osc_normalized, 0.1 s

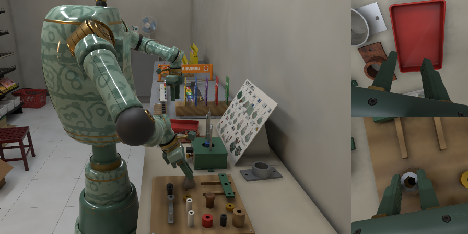R 333 -202 877, 50 0 -87, 0 -100 0, 23. L 307 330 1000, 1 0 -100, 49 87 0, 36. Base. Camera 242 -1132 1431, 4 94 -34, 100 -4 0

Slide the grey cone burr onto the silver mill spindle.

[0.000, 0.000, 0.000, 0.000, 0.000, 0.000, 1.00, 0.000, 0.000, 0.000, 0.000, 0.000, 0.000, 0.35, 0.000, 0.000, 0.000]
